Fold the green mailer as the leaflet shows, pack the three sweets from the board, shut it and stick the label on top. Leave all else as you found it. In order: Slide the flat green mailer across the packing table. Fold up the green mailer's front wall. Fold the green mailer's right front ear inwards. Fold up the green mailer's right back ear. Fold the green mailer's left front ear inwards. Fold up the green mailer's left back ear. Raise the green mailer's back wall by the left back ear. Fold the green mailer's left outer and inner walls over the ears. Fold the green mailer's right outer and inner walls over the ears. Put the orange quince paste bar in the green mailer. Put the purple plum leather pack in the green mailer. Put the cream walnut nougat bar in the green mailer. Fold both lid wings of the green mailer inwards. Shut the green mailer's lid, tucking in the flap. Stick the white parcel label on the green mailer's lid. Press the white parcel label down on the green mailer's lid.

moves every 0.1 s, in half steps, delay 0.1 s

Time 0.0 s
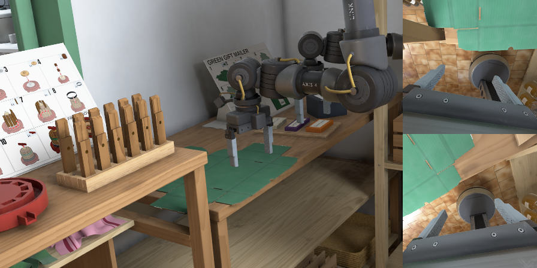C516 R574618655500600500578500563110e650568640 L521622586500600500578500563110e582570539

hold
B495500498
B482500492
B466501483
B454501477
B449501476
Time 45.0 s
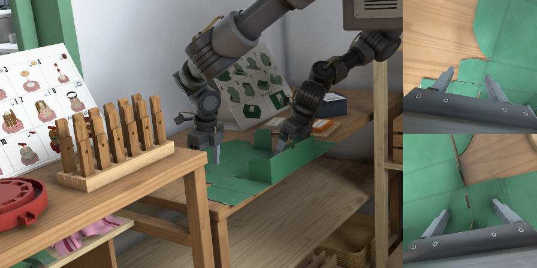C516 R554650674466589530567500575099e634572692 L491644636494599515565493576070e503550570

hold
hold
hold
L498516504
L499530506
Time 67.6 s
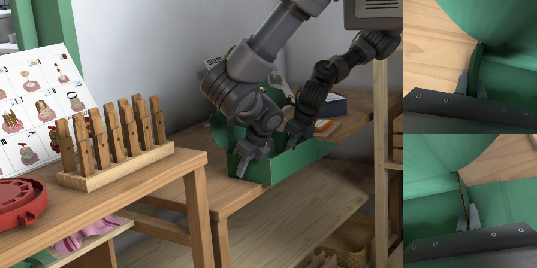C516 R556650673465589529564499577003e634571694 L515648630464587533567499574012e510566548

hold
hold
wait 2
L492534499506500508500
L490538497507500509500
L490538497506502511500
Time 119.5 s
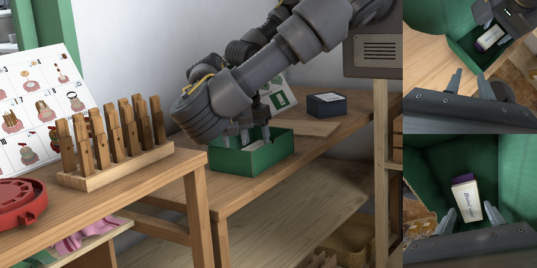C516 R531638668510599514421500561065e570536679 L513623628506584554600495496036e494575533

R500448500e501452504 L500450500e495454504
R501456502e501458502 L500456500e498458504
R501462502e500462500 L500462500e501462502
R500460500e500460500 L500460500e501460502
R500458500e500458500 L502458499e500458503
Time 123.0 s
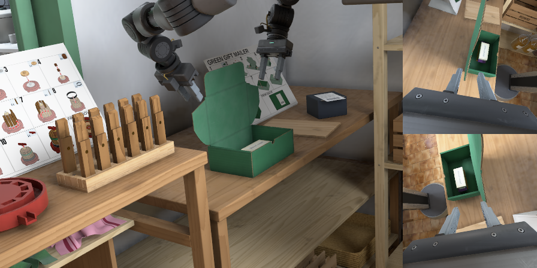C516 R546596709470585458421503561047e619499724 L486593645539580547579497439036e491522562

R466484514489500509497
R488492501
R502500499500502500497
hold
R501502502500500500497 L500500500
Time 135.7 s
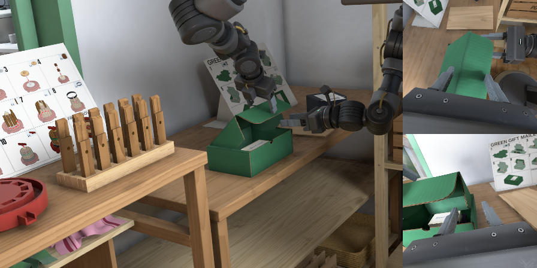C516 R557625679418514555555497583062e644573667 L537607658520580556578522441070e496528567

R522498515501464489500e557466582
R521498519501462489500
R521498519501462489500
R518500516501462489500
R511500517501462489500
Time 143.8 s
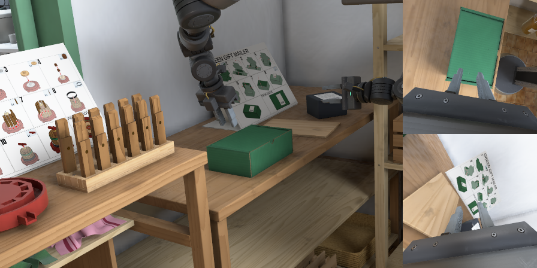C516 R597619728430514570505403524034e679560688 L510616652527590533578500437032e496521575

R548502554504536486500e505512478
R548502554504536486500e498514478
R547502552506534488500e491514479
R549502556506536488500e486518476
R549502553504536486500e478518479
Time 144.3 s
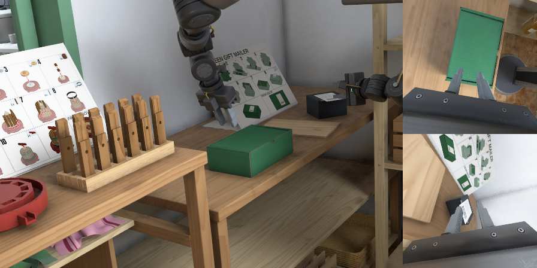C516 R610619743458517589500402519034e680563683 L510616652527590533578500437032e496521575

R537500540504528489500e480512488
R515498519
R502500503
hold
hold
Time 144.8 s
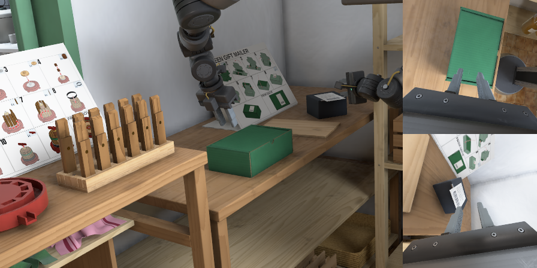C516 R617619751476517596496401516034e677566680 L510616652527590533578500437032e496521575

R497522510500498500500
R495554527500496500500
R492564542500494500500
R490554546499494498500
R490538546
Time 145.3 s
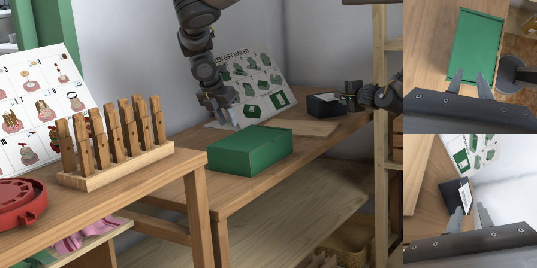C516 R616629758473516595496401516034e669568678 L510616651527590533578500437032e496521575

R488522546
R490508533
R495502517
hold
R502500499500500500466
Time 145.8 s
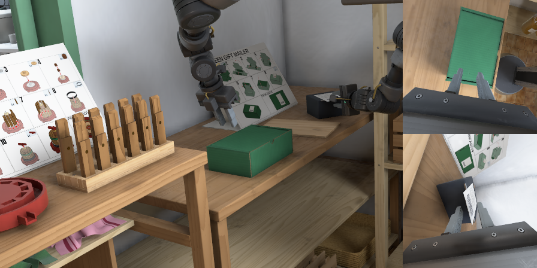C516 R614633766473517595495401516034e656570678 L510616651527590533578500437032e496521575

hold
R500498500
hold
hold
hold
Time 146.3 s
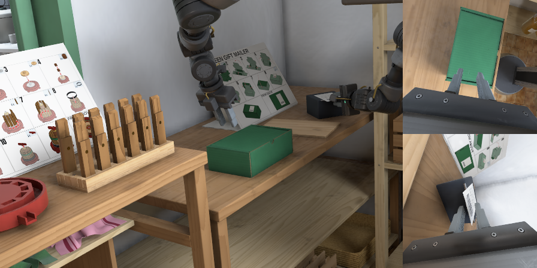C516 R614633766473517595495401516017e657570678 L510616651527590533578500437032e496521575

hold
R502508499
hold
R502490499
R502462499
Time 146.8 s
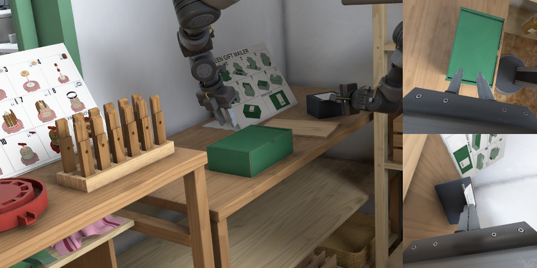C516 R614632766473516595496401515000e656570678 L510616651527590533578500437032e496521575

R504436486497498500500
R511426466499494498500
R498436443499490498500e574468526
R472456423499486498500
R450476414499486498500
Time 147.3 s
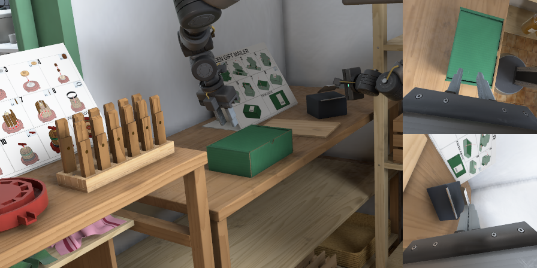C516 R615618759469518593494402517000e678562686 L511616651527590533578500437032e496521575

R435488414499486498500
R427494415498486501500
R427496415498488501500e476528460
R429496416499488498500e476530453
R427496415499486498500e478530446
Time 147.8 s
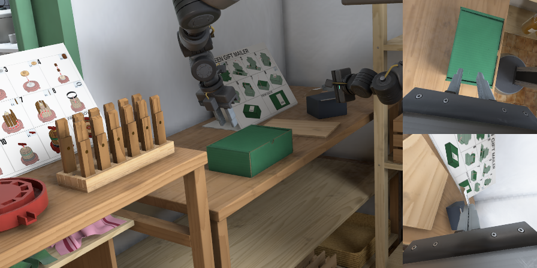C516 R597614734458521588490402519000e677566680 L510616651527590533578500437032e496521575

R429496416499486498500
R430496418499488498500
R427498415497486500500
R429500416497486500500
R427500415498486497500
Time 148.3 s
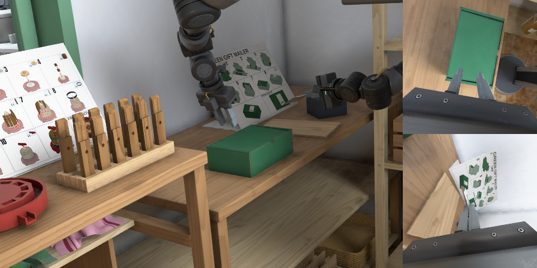C516 R577614711447523582487403519000e669572668 L510616651527590533578500437032e496521575

R427500415498484497500
R429502416497484500500e456512471
R429504416497484500500e452510469
R429504416496486498500e451510464
R430502418496486498500
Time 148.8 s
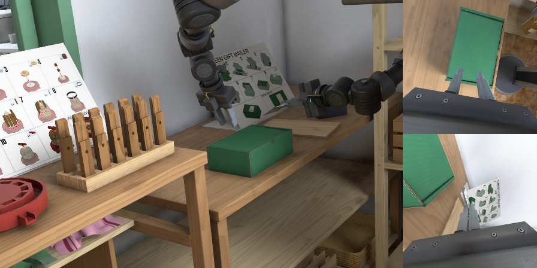C516 R558614689437526573482404519000e657576658 L510616651527590533578500437032e496521575

R429502416498484497500
R427504415498484497500
R429504416496484498500
R429504416496484498500
R448502437497488500500
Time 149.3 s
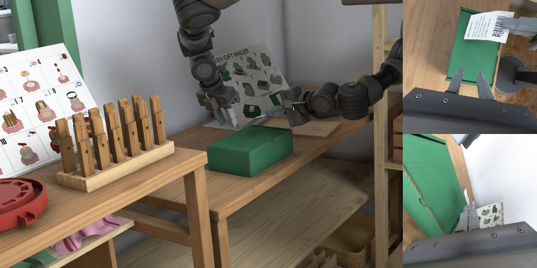C516 R539615666428530563477405519000e644578646 L510616651527590533578500437032e496521575

R476500470
hold
hold
hold
hold
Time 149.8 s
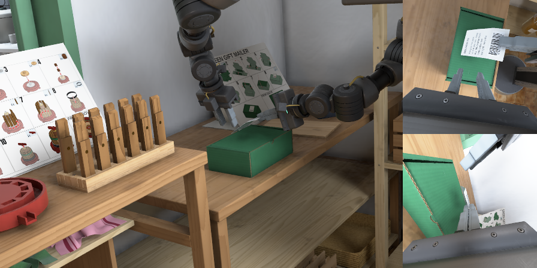C516 R534615660426530560477405519000e639577642 L511616652527590533578500437032e496521575

R502522499e494498502 L515512529
R502544499 L530524558
R501550502 L539530571
R504544502500498500500 L539530571
R503536498 L532534559
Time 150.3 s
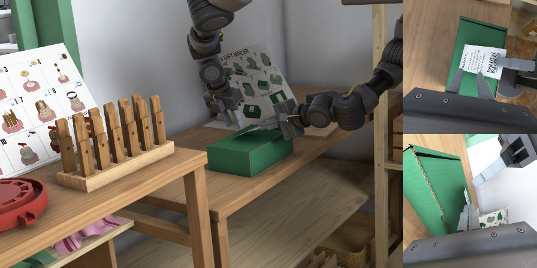C516 R534622660426530560477405519000e637577640 L515620661528590533577499437032e504524586

R503526498 L522538541501498502500
R502514496 L512538521
L502532506
L498528501
R500500500499500498514 L500524500
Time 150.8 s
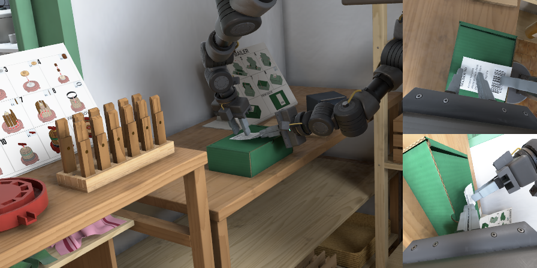C516 R535628660425530559477405519000e635577638 L521630671527590533578500437032e521530599

L500516500
hold
hold
hold
hold
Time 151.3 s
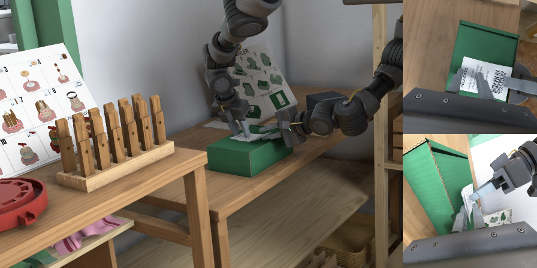C516 R535628659425531559476405519014e635577638 L520631671526590534578501437032e525532601

hold
hold
hold
R495504507
hold
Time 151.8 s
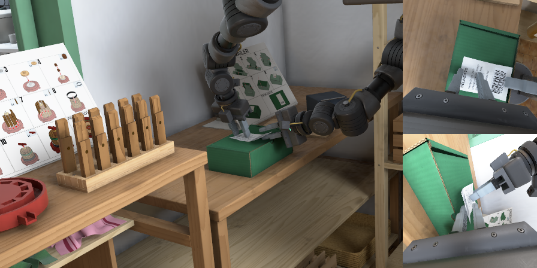C516 R535628659425531559476405519014e636577638 L520631671526590534578501437032e524532601

R494504505
hold
hold
R501500502
R512498493
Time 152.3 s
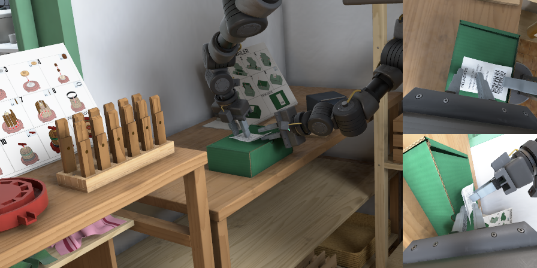C516 R534628660425530559476405519014e635577638 L520631671526590534578501437031e524532601

R523496484
R529494479
R533490484
R546478494
R556466507500500500540
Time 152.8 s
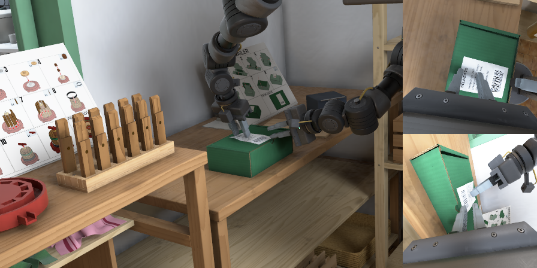C516 R542626655426531559476405519014e642578638 L520631671526590534578501437031e524532601

R562456517500500500540
R561446523501500502540
R560442524500502500540e574496526
R554444523500502500532e568494518
R534466517
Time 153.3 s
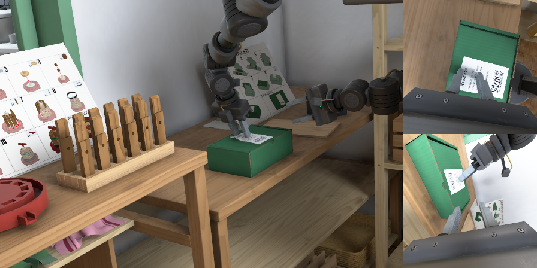C516 R557613659426531559476405519043e660578646 L520631671526590534578501437031e524532601

R509490508
R497500505
hold
L500512497
L500500497
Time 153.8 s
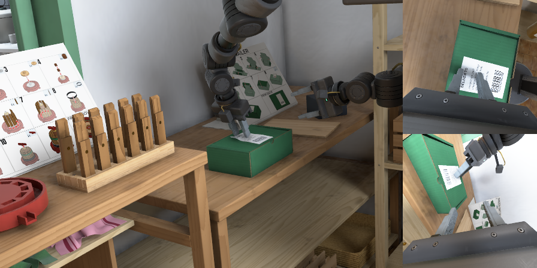C516 R562609660426531560476405519060e665578647 L520631671526590534578501437031e524532601

L503490495497498500500
L521486481
L535488470
L529498475
L513510490
